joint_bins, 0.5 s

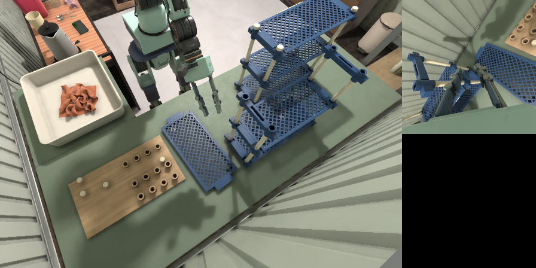R joints 3 14 -1 130 -2 -10 41, 582 -34 1100, 72 -4 -70, -48 -75 -45, 40. Torso joints 444. Base. Camera 887 -284 1738, -34 23 -91, 53 84 1

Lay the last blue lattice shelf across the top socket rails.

99 162 123 167 194 24 154 74 128 128 128 128
